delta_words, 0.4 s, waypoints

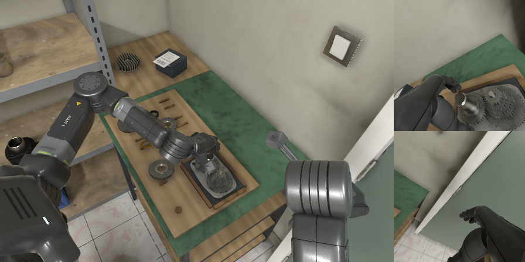R 244 495 228, 0 100 0, 89 0 45, 96, tips 15 -12 123, 21 106 124, 4 106 125, -13 107 122, -28 104 102. L 47 754 530, 10 99 9, -61 13 -78, 83, tips 15 3 125, 24 -95 125, 6 -95 126, -10 -42 59, -22 -42 54. Base. Camera 842, 1 76 65, 100 -2 0

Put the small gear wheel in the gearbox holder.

R away 1 L left 88 up 8 away 116 tipnear 2 ccw 19 open 6t500502500i500496500m500496500r500501506l501503506 B500500500
